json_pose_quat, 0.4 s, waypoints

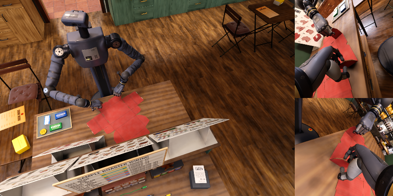R 440 -73 44, 7 3 -100, -37 93 0, 19, tips 16 19 107, 18 62 108, 6 43 75, -10 40 66, -22 39 60. L 355 139 45, 6 3 -100, -37 93 0, 11, tips 18 -27 107, 18 -62 108, 6 -44 75, -10 -40 66, -21 -39 59. Base. Camera 1353 106 1382, -54 17 -82, 31 95 -1
{"right": {"position": [0.440, -0.073, 0.044], "rotation": [0.037, -0.190, 0.981, 0.008], "gripper": 0.019, "thumb": [0.016, 0.019, 0.107], "index": [0.018, 0.062, 0.108], "middle": [0.006, 0.043, 0.075], "ring": [-0.010, 0.040, 0.066], "little": [-0.022, 0.039, 0.060]}, "left": {"position": [0.355, 0.139, 0.045], "rotation": [0.035, -0.190, 0.981, 0.008], "gripper": 0.011, "thumb": [0.018, -0.027, 0.107], "index": [0.018, -0.062, 0.108], "middle": [0.006, -0.044, 0.075], "ring": [-0.010, -0.040, 0.066], "little": [-0.021, -0.039, 0.059]}, "base": [0.000, 0.000, 0.000]}

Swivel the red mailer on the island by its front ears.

{"right": {"position": [0.436, -0.071, 0.044], "rotation": [0.037, -0.184, 0.982, 0.008], "gripper": 0.015, "index": [0.019, 0.054, 0.108], "middle": [0.006, 0.044, 0.075], "ring": [-0.010, 0.041, 0.066], "little": [-0.021, 0.039, 0.060]}, "left": {"position": [0.355, 0.143, 0.046], "rotation": [0.035, -0.181, 0.983, 0.008], "gripper": 0.001, "thumb": [0.018, -0.034, 0.107], "index": [0.019, -0.054, 0.108], "ring": [-0.010, -0.041, 0.066], "little": [-0.020, -0.039, 0.059]}}
